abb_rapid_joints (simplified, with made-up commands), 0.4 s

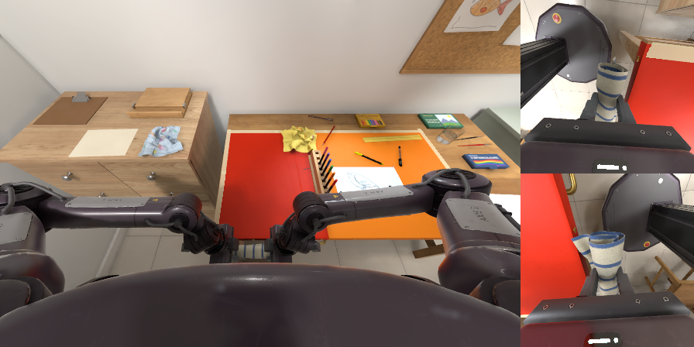R joints 61 38 -103 129 -60 -35 78, 232 -33 776, 0 27 -96, -100 -1 0, 31. L joints 59 52 -102 133 -56 -33 67, 235 85 776, 0 -27 -96, 100 1 0, 32. Torso joints 710. Base. Head 0 56. Camera 125 1 1409, 56 0 -83, 0 -100 0
T_ROB_R: MoveAbsJ [61.4,38.1,-103.2,128.6,-60.2,-35.2,77.6], v10, fine, tool0;
T_ROB_R: g_MoveTo 31.0;
T_ROB_L: MoveAbsJ [59.4,51.8,-102.0,132.6,-56.4,-33.5,67.4], v10, fine, tool0;
T_ROB_L: g_MoveTo 32.2;
Set_torso [709.9];
Set_base [0.0,0.0,0.0];
Set_head [0.0,56.0];

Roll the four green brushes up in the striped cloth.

T_ROB_R: MoveAbsJ [61.2,38.1,-103.4,128.4,-59.8,-35.4,77.1], v10, fine, tool0;
T_ROB_R: g_MoveTo 28.8;
T_ROB_L: MoveAbsJ [59.8,51.7,-103.2,132.4,-55.4,-33.7,66.9], v20, fine, tool0;
T_ROB_L: g_MoveTo 29.9;
Set_head [-0.1,56.0];
